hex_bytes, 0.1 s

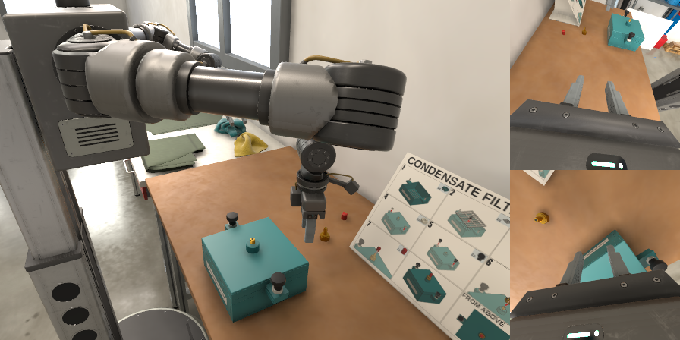R 123 498 607, 0 100 0, -1 0 -100, 44. L -63 419 1127, 33 53 -78, -92 -1 -40, 40. Base. Camera 1454, 0 48 88, 100 0 0

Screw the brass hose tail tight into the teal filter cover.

82C7C580B80280372399C800800800800800800A2C800800800
